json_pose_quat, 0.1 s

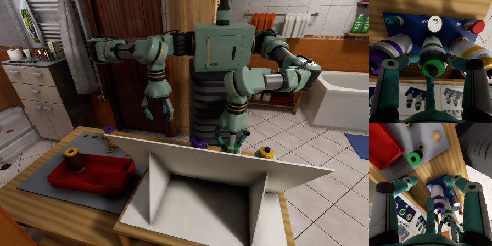R 416 -284 249, 0 0 -100, -26 96 0, 61, tips 0 -38 146, 34 20 147, -34 19 147. L 532 -34 186, -1 0 -100, -31 95 0, 53, tips 0 35 146, 29 -16 146, -29 -18 146. Base. Camera 1042 -191 626, -83 0 -55, 1 100 -2
{"right": {"position": [0.416, -0.284, 0.249], "rotation": [0.001, -0.133, 0.991, 0.002], "gripper": 0.061, "thumb": [0.000, -0.038, 0.146], "index": [0.034, 0.020, 0.147], "middle": [-0.034, 0.019, 0.147]}, "left": {"position": [0.532, -0.034, 0.186], "rotation": [0.006, 0.159, -0.987, 0.001], "gripper": 0.053, "thumb": [0.000, 0.035, 0.146], "index": [0.029, -0.016, 0.146], "middle": [-0.029, -0.018, 0.146]}, "base": [0.000, 0.000, 0.000]}

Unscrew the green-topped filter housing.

{"right": {"gripper": 0.062, "index": [0.033, 0.019, 0.147]}, "left": {"rotation": [0.003, -0.115, -0.993, 0.001], "gripper": 0.058, "thumb": [0.000, 0.038, 0.147], "index": [0.032, -0.018, 0.146], "middle": [-0.031, -0.018, 0.147]}}
